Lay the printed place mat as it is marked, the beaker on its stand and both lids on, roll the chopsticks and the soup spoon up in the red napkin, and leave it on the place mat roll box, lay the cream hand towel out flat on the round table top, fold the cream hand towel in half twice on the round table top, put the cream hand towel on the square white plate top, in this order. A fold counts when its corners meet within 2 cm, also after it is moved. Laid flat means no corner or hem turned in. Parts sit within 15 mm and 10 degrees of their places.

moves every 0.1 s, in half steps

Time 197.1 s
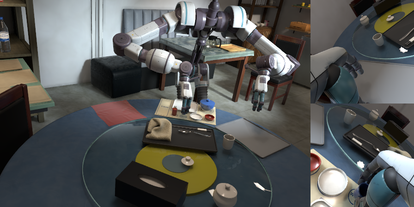C526 R562682621500600501496501400030t521530653i531580655m506581654e454605682 L658652597500600499519501598080t522492653i530392655m506391655e744618702

R500510500
hold
R500502500
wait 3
R500502500
R499506498
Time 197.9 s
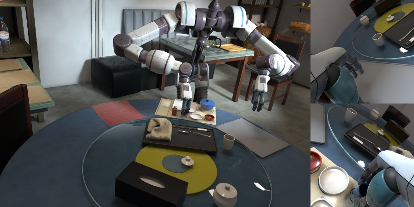C526 R562683621500600500496500400030t521530653i531580655m506581654e455605682 L658652597500600499519501598080t522492653i530392655m506391655e744618702

R500508500
R500510500
R500508500
R500506500
R502504499
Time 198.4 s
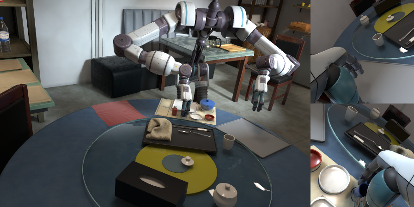C526 R562685621500600501496501400030t521530653i531580655m506581654e455606683 L658652597500600499519501598080t522492653i530392655m506391655e744618702

hold
hold
hold
Rt501507499i499495499m500498500
Rt500499500i500499500m500499500
Ri500501500m500501500
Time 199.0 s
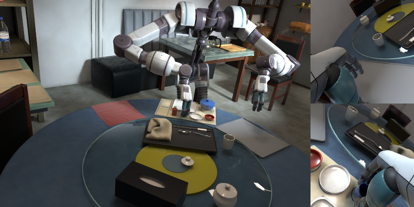C526 R562686621500600501496501400032t521529654i530581655m505581655e455607682 L658652597500600499519501598080t522492653i530392655m506391655e744618702

hold
Rt500500499i500501500m500502500
Rt500499500i500501500
Rt500495500i500505500m500505500
Rt500493500i500511499m500509499
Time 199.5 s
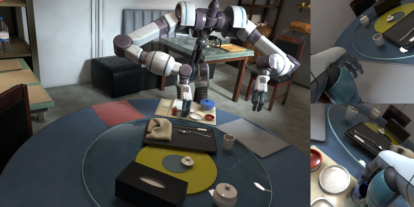C526 R562686621500600500496500400037t521526653i530583655m505584655e455607682 L658652597500600499519501598080t522492653i530392655m506391655e744618702

Rt500492500i500512500m500511500
Rt500493500i499511500m500510500
Rt500497500i499506500
hold
Rt500501500
hold
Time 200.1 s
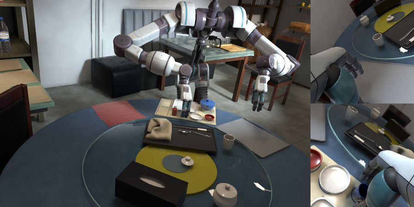C526 R562686621500600500496500400059t521518653i530598655m505597655e455607682 L658652597500600499519501598080t522492653i530392655m506391655e744618702

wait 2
R500494500
R500486500e497486495
R500472500
R500462500
R498454501
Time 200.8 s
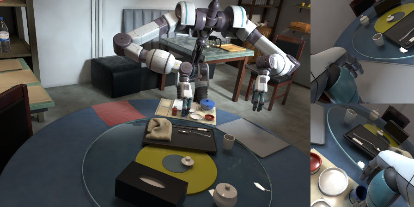C526 R562682621500600500496500400058t521519653i530598655m505597655e454604682 L658652597500600499519501598080t522492653i530392655m506391655e744618702

R499452498
R497454492
R498458482500498500500t500502500i500498500m500498500
R493464459t500505500i500495500m500495500
R488474438i500495500
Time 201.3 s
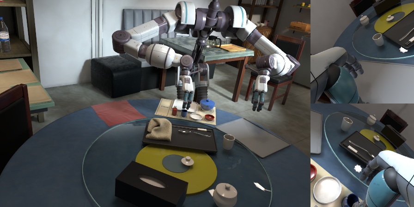C526 R562670619500600500496500400056t521519653i530597655m505596655e453599681 L658652597500600499519501598080t522492653i530392655m506391655e744618702

R485480419500498500500i500498500m500499500e509484480
R485482407t501506499i500496499m500498499e511484476 L499500498
R483484404500498500500t500501500i500499500m500499500e512488475 L496500493
R484486406500496500500t500502500i500497500m500498500e515496476 L488502486
R484486406t500498500i500501500m500500501e517496475 L476502470
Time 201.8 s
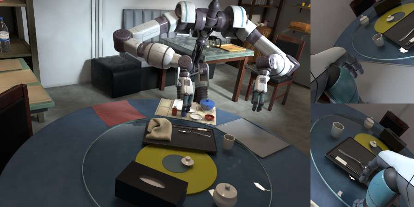C526 R558665595500600501499501400046t521525653i529591655m505592654e456597675 L657652596500600499519501598080t522492653i530392655m506391655e743619701

R483484404497498499500t500499500e519494474 L463500455
R483482404497498499500e519494471 L453502442
R483486404e521498470 L448504436
R484486406498498501500e525500469 L447502434
R487486403e530500466 L447500434
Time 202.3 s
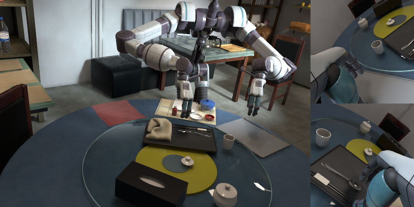C526 R554662573500600501500501400047t521524653i530592654m505592655e462596667 L647653583500600500519500598080t522492653i530392655m506391655e731621687

R491494406498498501500e535502463 L448502436
R495500405e540508459 L448506436500500500500
R499504403e545508456 L447502434
R502508403e550510456 L448504436
R503510402e554510455 L447504437
